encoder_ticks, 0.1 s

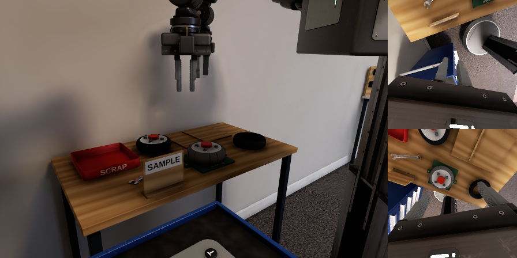R joints 114 44 -121 124 -69 7 -2, 442 -302 1169, 0 0 -100, -20 -98 0, 110. L joints 107 10 -108 112 -70 10 112, 453 73 1170, 0 0 -100, -98 -20 0, 20. Torso joints 946. Base. Camera 370 677 1255, 10 -95 -30, -99 -10 1
3342,2544,675,3460,1262,2123,2031,110,3261,2164,814,3318,1253,2158,3325,20,946,0,0,2048

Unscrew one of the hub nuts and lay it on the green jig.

3341,2549,673,3457,1263,2122,2022,110,3261,2159,814,3314,1252,2159,3325,20,946,-1,0,2029
